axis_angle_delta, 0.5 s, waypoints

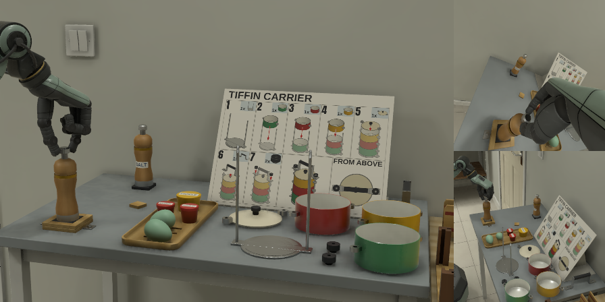R 457 -209 179, 0 0 -100, 86 -51 0, 11, tips 20 34 148, 21 75 150, 8 54 84, -14 51 75. Camera -801 -901 489, 94 25 -22, 26 -97 1

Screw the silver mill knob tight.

position: 0.0 0.0 0.0; gripper: 0.1; thumb: -1.6 0.8 0.0; index: 1.5 -0.8 0.0; middle: 0.0 0.0 -0.1; ring: 0.0 0.0 0.0
